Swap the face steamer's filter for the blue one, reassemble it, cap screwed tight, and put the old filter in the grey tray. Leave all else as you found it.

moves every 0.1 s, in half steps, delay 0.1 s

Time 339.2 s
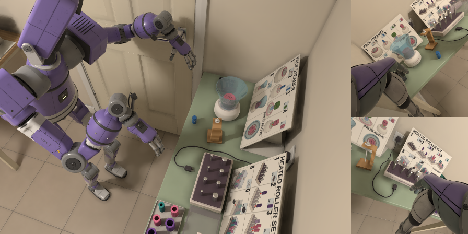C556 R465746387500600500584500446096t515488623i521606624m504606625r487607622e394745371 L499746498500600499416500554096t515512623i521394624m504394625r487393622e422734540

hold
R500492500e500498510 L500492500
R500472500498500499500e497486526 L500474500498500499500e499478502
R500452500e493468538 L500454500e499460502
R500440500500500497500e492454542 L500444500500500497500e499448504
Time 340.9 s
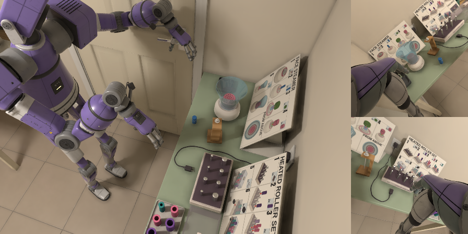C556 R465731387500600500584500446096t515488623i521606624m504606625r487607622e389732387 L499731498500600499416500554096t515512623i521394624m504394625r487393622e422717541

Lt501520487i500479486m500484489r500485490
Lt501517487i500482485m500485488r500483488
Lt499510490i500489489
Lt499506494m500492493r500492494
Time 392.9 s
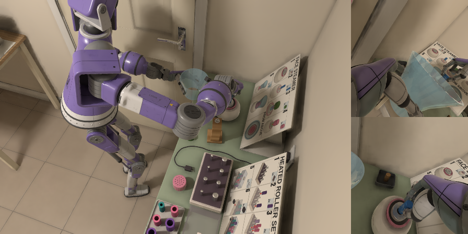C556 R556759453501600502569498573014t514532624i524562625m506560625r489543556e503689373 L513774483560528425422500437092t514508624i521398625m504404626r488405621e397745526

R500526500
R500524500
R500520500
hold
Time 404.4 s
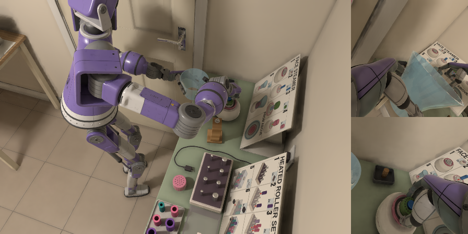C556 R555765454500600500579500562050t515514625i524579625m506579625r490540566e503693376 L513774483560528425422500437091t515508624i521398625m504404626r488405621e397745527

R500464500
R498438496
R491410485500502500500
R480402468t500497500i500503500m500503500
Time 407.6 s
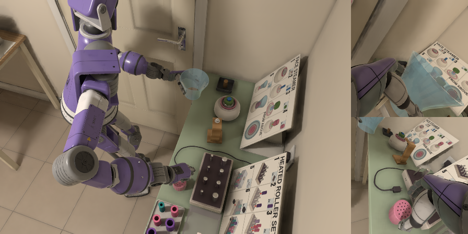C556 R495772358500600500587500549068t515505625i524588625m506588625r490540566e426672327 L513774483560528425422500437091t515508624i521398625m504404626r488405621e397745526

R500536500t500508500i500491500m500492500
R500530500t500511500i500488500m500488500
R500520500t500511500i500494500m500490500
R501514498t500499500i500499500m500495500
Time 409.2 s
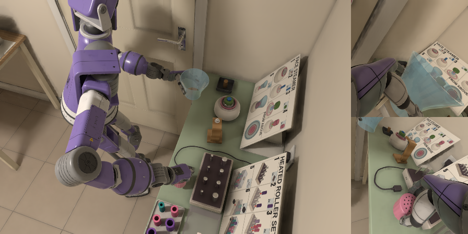C556 R495774358500600500587500549049t515514624i524578625m506578625r490541558e425671327 L513774483560528425422500437091t515508624i521398625m504404626r488405621e397745526

R526390541500494500500
R539400560500492500500t502524496i498488498m500489497r500501499
R551412580502488501500t503529494i498485498m500487497
R563434597502486501500t503532493i498484497m500486496e574522491
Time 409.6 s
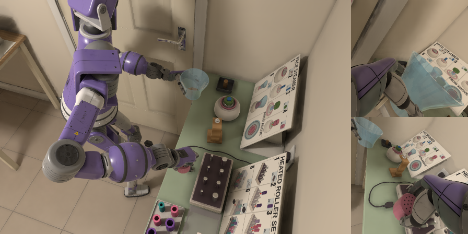C556 R499751365500600500586500552050t515513624i524578625m506577625r490542556e420666328 L513774483561528425422500437091t515508624i521398625m504404626r488405621e397745526

R570454608500484500500i498483497m500485496e602534492
R575472617500484500500i498484497m500486496
R577486618501484498500t503530493
R577496621501484498500
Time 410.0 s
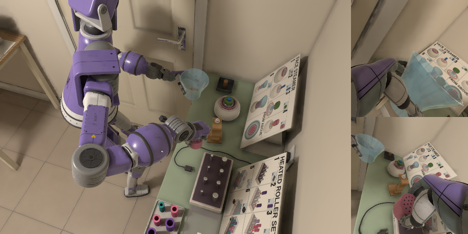C556 R512739385500600500580500560049t515513624i524578625m506577625r490543556e439671327 L513774483561528425422500437091t515508624i521398625m504404626r488405621e397745527

R577500621501482498500t502529494m500487497
R575500620501482498500
R577500618500484500500t502528495i499485498
R577498618501484498500t502527495i499486498m500488497e620514584
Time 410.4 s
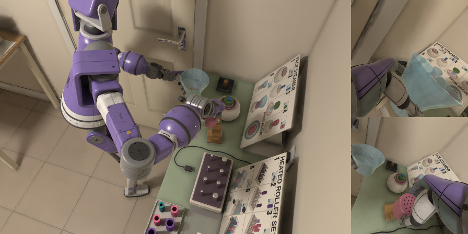C556 R528738409500600500572500569049t515513624i524578625m506577625r490543556e469677336 L513774483561528425422500437091t515508624i521398625m504404626r488405621e397745527

R575500620501484498500t502526495e609508594
R575500617500482497500t502525495i498487498m499489497
R573508616500482497500t502524496
R561520596501486498500
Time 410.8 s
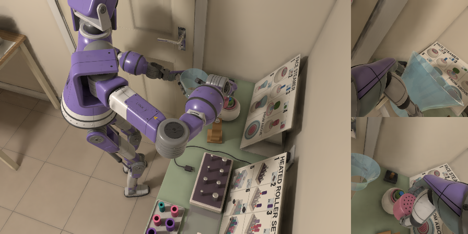C556 R543738434499600500564500577049t515513624i524578626m506577625r490543556e492680354 L513774483561528425422500437091t515508624i521398625m504404626r488405621e397745526

R544534566501492498500t502526495i499486498m500488497
R528546538501494498500
R515552520t501527495
R508552509
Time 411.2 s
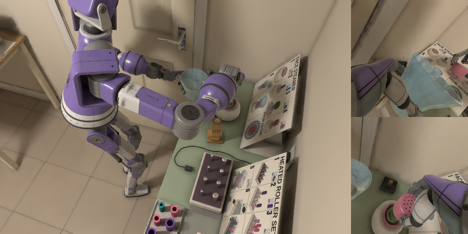C556 R555744452499600500556500583049t516513624i524578626m506577625r490543556e502684370 L513774483561528425422500437091t515508624i521398625m504404626r488405621e397745526

R503546503e502516510
R503530500
hold
hold
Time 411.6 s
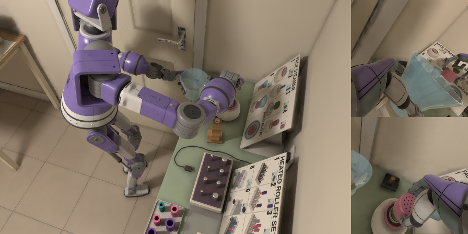C556 R556753454500600500556500583049t515513624i524578626m506577625r490543556e503688373 L513774483560528425422500437091t515508624i521398625m504404626r488405621e397745527

R498500499
hold
R500504500
R503508500
R501514498
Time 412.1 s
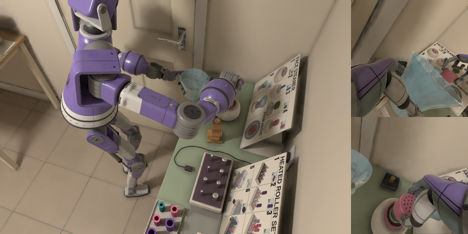C556 R556753454500600501556500583049t515513624i524578626m506577625r490543556e503688373 L513774483560528425422500437091t515508624i521398625m504404626r488405621e397745526

R500520500
R500524500
R500524500
R500524500
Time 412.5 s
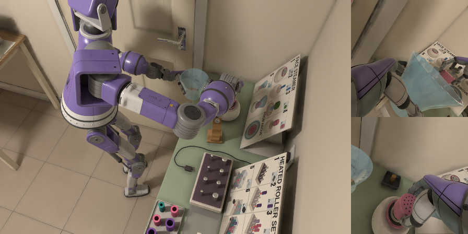C556 R556757454500600501556500583049t515513624i524578626m506577625r490543556e503690374 L513774483560528425422500437091t515508624i521398625m504404626r488405621e397745526

R500524500
R500522500
R500520500
R500512500
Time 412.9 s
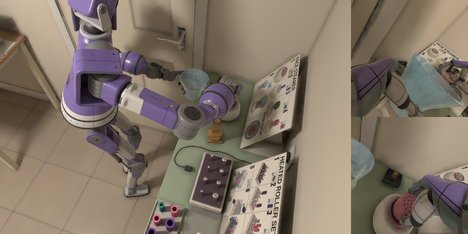C556 R556762454500600501556500583049t515513624i524578626m506577625r490543556e503693375 L513774483560528425422500437091t515508624i521398625m504404626r488405621e397745526

hold
hold
R497504500497528500500t501513499i499493499m500494499
R496504502497560500500t500499500i500499500m500499500e494518498
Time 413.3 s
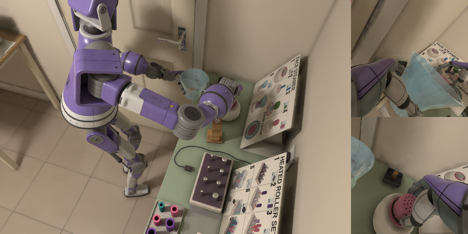C556 R556763454500600501556499583049t515513624i524578626m506577625r490543556e503693375 L513774483560528425422500437091t515508624i521398625m504404626r488405621e397745526

R497504500500586500500i500501500m500501500
R497504500500600500500m500499500
R500502500500608500500t501503500i499498500r500498510
R499500502498610499500t501510499i499494499m500494499r500498509
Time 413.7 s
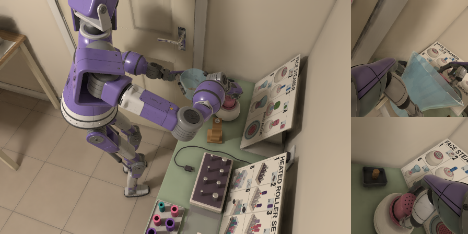C556 R556763454499600500594501535053t514512624i524580626m506579626r490543556e502698376 L513774483560528425422500437091t515508624i521398625m504404626r488405621e397745527

R500500500498608499500t502518498i499490499m500491498r500499505
R499500502498610499500t502524496i499487498m500488497r500500497e510526593
R499500502498608499500t502522496i499489498m500489497r500500497e511512601
R500500503498608499500t501520497i499490499m500490498r500500497
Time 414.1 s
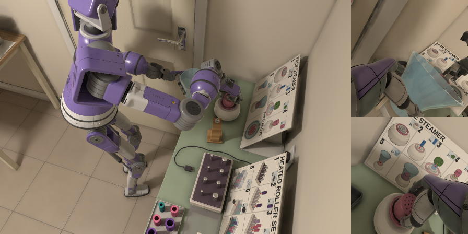C556 R556764454499600501595501470050t514513624i524578625m506578625r490541562e503706391 L513774483561528425422500437091t515508624i521398625m504404626r488405621e397745527

R500500503498608499500t501517498i499492499m500492498r500501497
R499500502500608500500t501512499i499494499m500494499r500500498e495500611
R499500502500596500500t502504500i500498500m500498500r500500501
R500500503497578500500t501500500i500501500m500501500
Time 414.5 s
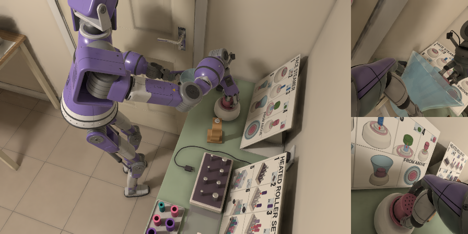C556 R556764454500600501549501413050t513513624i524578625m506578625r490541558e503707412 L513774483561528425422500437091t515508624i521398625m504404626r488405621e397745526

R499500502497546500500t501499500i500501500
R499500502500514500500t501498500i500502500m500501500
R500500500500474500500t501497500i500502500m500501500
R500500500500442500500t501496500i500505500m500504500r500500501
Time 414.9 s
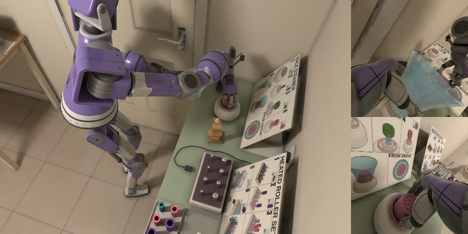C556 R556764454500600500516500401055t514511624i524581625m506581625r490541560e502705424 L513774483560528425422500437091t515508624i521398625m504404626r488405621e397745526

R500500500500416500500t501498500m500505500r500499503e513508408
R501500498501400498500i499502500m501503500r500499504
R500500497500396500500r500499504
R498500499500394500500r500500503
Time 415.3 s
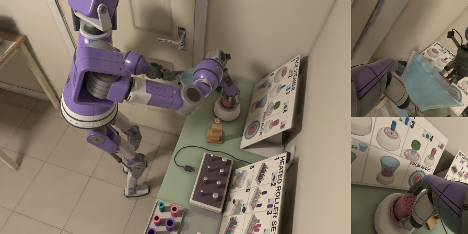C556 R556764454500600500563500422061t514509624i524585625m506585625r490540563e504707408 L513774483560528425422500437091t515508624i521398625m504404626r488405621e397745527

R500500500502394501500e496476399
R500500500502392501500
R501496498502392501500
R500500500502394501500e491470426
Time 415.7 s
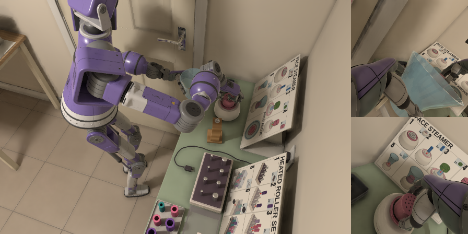C556 R556764454500600499600500496061t515508624i523585625m507585625r490540566e503703388 L513774483560528425422500437091t515508624i521398625m504404626r488405621e397745526

R503498500503394500500
R503500500502398501500t500503500i500498500m500498500e500456462
R504498498502408501500t500505500i500495500m500495500
R506496499503424500500t500505500m500495500e511460499
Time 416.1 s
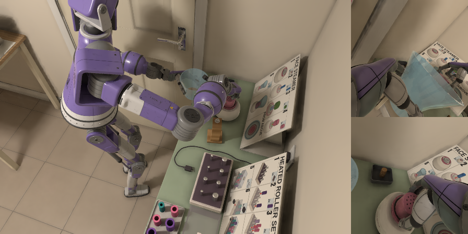C556 R555764454500600499582501558061t515509624i523584625m507585625r490540566e502696376 L513774483560528425422500437091t515508624i521398625m504404626r488405621e397745527

R506496499503452500500t500505500i500495500m500499500
R504496501503480500500t501507500i500497500m500497499 Lt500482503i501508502
Rt501520497i499491499m500491498r500500497e503490503
R503498500502504501500t502533492i499485498m499484496
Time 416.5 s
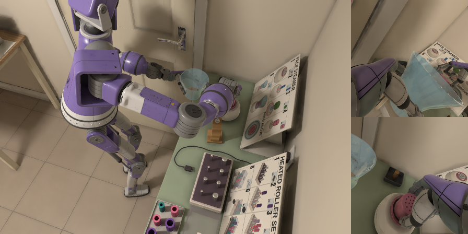C556 R556764454500600500555500584052t515513624i524580626m506581625r490540566e503691375 L513774483560528425422500437092t514508624i521398625m504404626r488405621e397745527

R503498500500524500500r500500497
R502498501500548500500t502529493i499485497r500500497 Lt503481504i499508502
R502500501500570500500t501524495i499487498m500488497r500500497
R502498501500584500500t500519497i499490499m500490498r500500497
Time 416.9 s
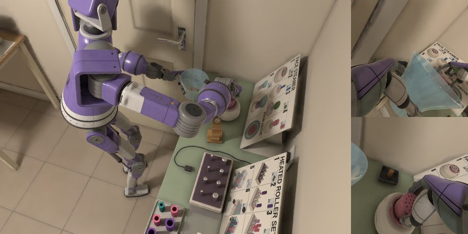C556 R556764454499600500572500569049t515515624i524579625m506580625r490540562e504690375 L513774483560528425422500437092t513509624i521398625m504404626r488405621e397745527

R503498500500596500500t500512498i499494499m500494499r500500497e505528532
R503500500500602497500t500509499i499495500m500495500
R503498500500608497500t499507500i499496500m500496500r500501498
R501498498500606500500e513524583
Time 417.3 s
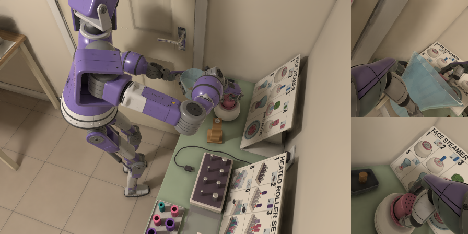C556 R556764454500600500600500509051t515514624i524579626m507580625r490540558e504696381 L513774483561528425422500437092t514508624i521398625m504404626r488405621e397745527

R500500500499610502500t500512499m500496499r500502499 Lt503482503m500505500
R500500500497608500500t500513498i500495499m500495499
R500500500498608499500t501515498r499501499e500520605
R500500500498606499500t501513498r499501499
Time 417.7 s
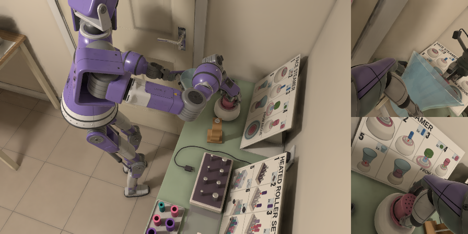C556 R556764454500600501578500437051t514513625i524579626m507580626r490542557e506702399 L513774483561528425422500437091t515508624i521398625m504404626r488405621e397745526

R500500500499600502500t501507500i499497500m500497500
R500500500499590502500t500501500i499500500m500499500r501500501 Lt501482503
R497500500500566500500t500499500i500501500m500501500r501499501
R497500500500532500500t500498500i500502500m500502500
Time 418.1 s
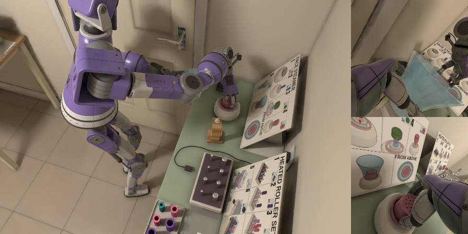C556 R556764454500600500521500402052t514512625i524579626m507580626r490543557e504703420 L513774483561528425422500437091t515508624i521398625m504404626r488405621e397745527

R498500499500496500500t500498500i500502500m500502500
R500500500498460499500t500497500i500502500m500502500e511502455
R500500500498430499500t500496500i500503500m500503500
R500500500500408500500t501498500i500504500r500499503
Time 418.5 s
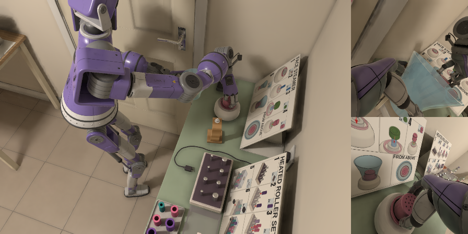C556 R556764454500600500530500405057t514510625i524582625m507583626r490542557e504703421 L513774483560528425422500437091t515508624i521398625m504404626r488405621e397745527

R500500500502398501500i500503500r500499505
R498500499502394501500i500501500r500499506e505482396
R498500499500396500500r500499505
R501500498500398500500r500499504
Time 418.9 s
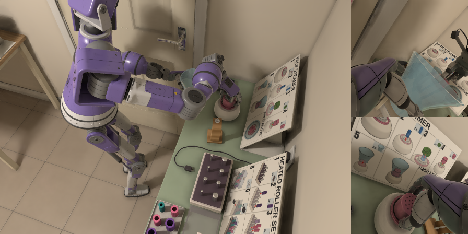C556 R556764454500600500586500448061t515508625i524585626m507585626r490541563e506702401 L513774483560528425422500437091t515508624i521398625m504404626r488405621e397745527

R500504500502396501500e493474410
R501498498502394501500
R501498498502394501500
R501498498502396501500e492466447
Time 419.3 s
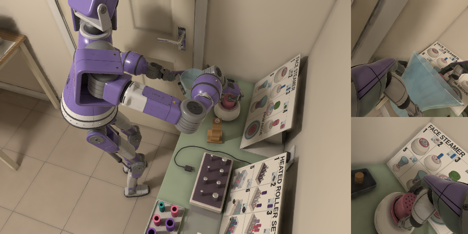C556 R556764454500600499598500519061t515508625i524585626m507585626r490540566e505697383 L513774483560528425422500437091t515508624i521398625m504404626r488405621e397745527

R503500500503402500500t500504500i500496500m499495500
R503498500503414500500i500495500
R504496501503432500500m500494500e509466502
R504496501503466500500t500504500i499500500m500500499
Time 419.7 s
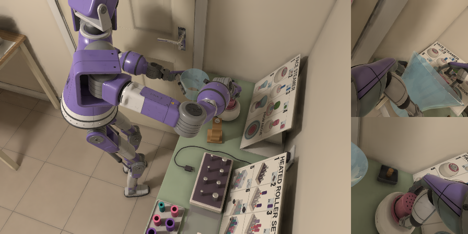C556 R555765454500600499566501575055t515512625i524582626m506582626r490540566e504690376 L513774483560528425422500437091t515508624i521398625m504404626r488405621e397745527

Ri500501500
Ri500498500m500497499
Rt501518497i500490499m500489498r500501498 Lt500482503
Rt502532493i499483498m500482496r500500497
